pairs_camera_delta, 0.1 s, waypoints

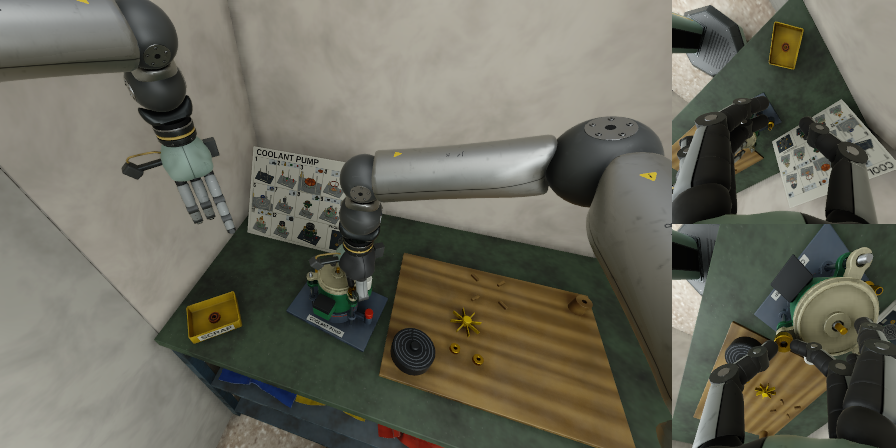R 41 146 684, -1 71 71, -30 -68 67, 13, tips 0 -16 144, 23 83 143, 0 15 146, -23 83 142. L -260 -38 595, 0 71 71, -51 -61 61, 35, tips 0 27 145, 23 -26 146, 0 -26 146, -23 -103 129. Base. Head -1 45. Camera 1620, 0 -70 -71

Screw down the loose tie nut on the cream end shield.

R: position x=+0 y=-2 z=-3 rotation rx=-0.1 ry=+9.5 rz=+9.6 grip=-8 thumb thumb_x=+0 thumb_y=+3 thumb_z=-1 index index_x=+0 index_y=+1 index_z=-1 middle middle_x=+0 middle_y=-4 middle_z=-1 ring ring_x=+0 ring_y=+1 ring_z=+0 | L: position x=-1 y=+0 z=+0 thumb thumb_x=+0 thumb_y=+0 thumb_z=+0 index index_x=+0 index_y=+0 index_z=+0 middle middle_x=+0 middle_y=+0 middle_z=+0 ring ring_x=+0 ring_y=+0 ring_z=+0 | base forward=+0 left=+0 turn_left=+0.0
